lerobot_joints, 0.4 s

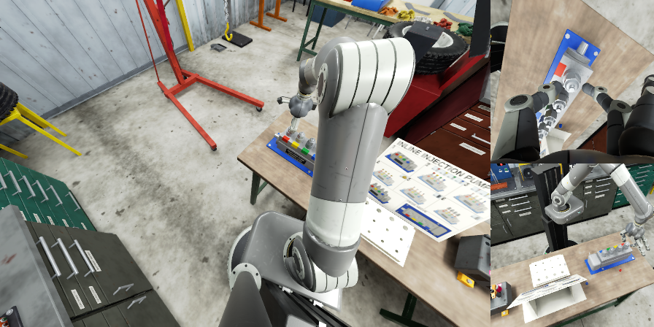R joints -28 32 -16 94 -7 65 -15, 618 155 194, 1 0 -100, 100 9 1, 37, tips 0 -31 175, 30 125 157, 0 29 178, -30 124 157. Torso joints 818. Base. Camera 2 180 819, 46 17 -87, 35 -94 0
{"j1.pos": -27.9, "j2.pos": 32.0, "j3.pos": -16.4, "j4.pos": 94.1, "j5.pos": -7.2, "j6.pos": 64.5, "j7.pos": -14.6, "grip.pos": 24, "thumb_x.pos": 0.0, "thumb_y.pos": -31.0, "thumb_z.pos": 175.4, "index_x.pos": 30.3, "index_y.pos": 124.5, "index_z.pos": 157.0, "middle_x.pos": 0.0, "middle_y.pos": 28.9, "middle_z.pos": 177.6, "ring_x.pos": -30.3, "ring_y.pos": 124.1, "ring_z.pos": 157.1, "t1.pos": 817.7, "forward.pos": 0.0, "left.pos": 0.0, "turn_left.pos": 0.0}

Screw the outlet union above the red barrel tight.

{"j1.pos": -18.4, "j2.pos": 31.2, "j3.pos": -4.0, "j4.pos": 93.8, "j5.pos": -14.8, "j6.pos": 64.6, "j7.pos": -59.7, "grip.pos": 24, "thumb_x.pos": 0.0, "thumb_y.pos": -30.9, "thumb_z.pos": 175.2, "index_x.pos": 30.3, "index_y.pos": 124.2, "index_z.pos": 157.5, "middle_x.pos": 0.0, "middle_y.pos": 28.1, "middle_z.pos": 177.4, "ring_x.pos": -30.3, "ring_y.pos": 124.8, "ring_z.pos": 156.5, "t1.pos": 817.7, "forward.pos": 0.0, "left.pos": 0.0, "turn_left.pos": 0.0}
